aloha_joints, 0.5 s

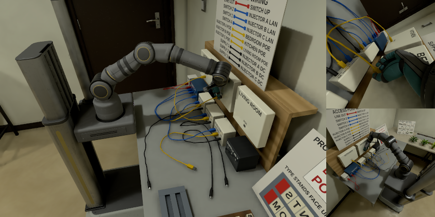R joints 8 50 -21 61 -123 -80 51, 594 -68 915, 25 -1 -97, 6 100 1, 19, tips 13 24 104, 20 55 105, 5 55 105. Torso joints 498. Base. Camera 229 -864 1455, 9 81 -58, 98 -16 -7
[0.144, 0.871, -0.361, 1.056, -2.147, -1.392, 0.896, 0.24, 0.013, 0.024, 0.104, 0.020, 0.055, 0.105, 0.005, 0.055, 0.105, 0.498, 0.000, 0.000, 0.000]

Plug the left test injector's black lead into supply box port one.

[0.089, 0.539, -0.415, 1.515, -2.205, -1.344, 0.760, 0.23, 0.013, 0.024, 0.105, 0.020, 0.055, 0.105, 0.005, 0.055, 0.105, 0.498, 0.000, 0.000, 0.000]
